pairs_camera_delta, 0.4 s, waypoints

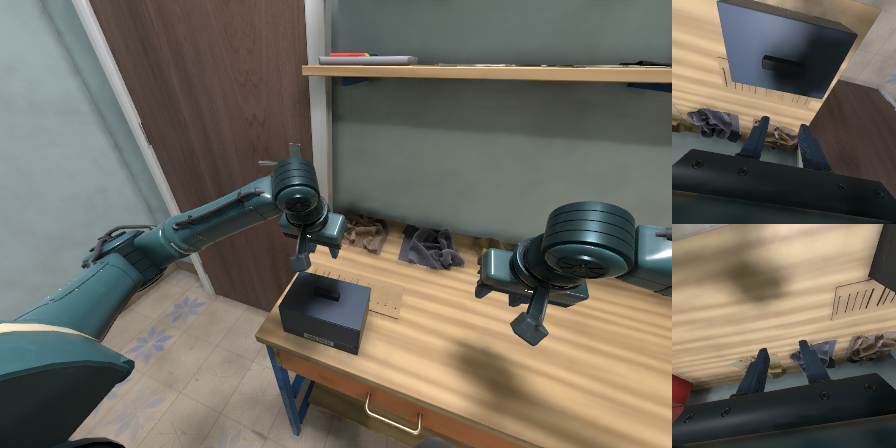R 281 124 414, 15 52 84, -94 -19 28, 42. L -26 55 509, 14 52 84, -94 -20 28, 41. Base. Head 20 34. Camera 1308, 0 -83 -56

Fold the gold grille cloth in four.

R: position x=+1 y=+0 z=+0 rotation rx=+0.0 ry=+0.0 rz=+0.1 | L: position x=+1 y=+0 z=+0 rotation rx=+0.0 ry=+0.0 rz=+0.1 | base forward=+5 left=-30 turn_left=+0.0
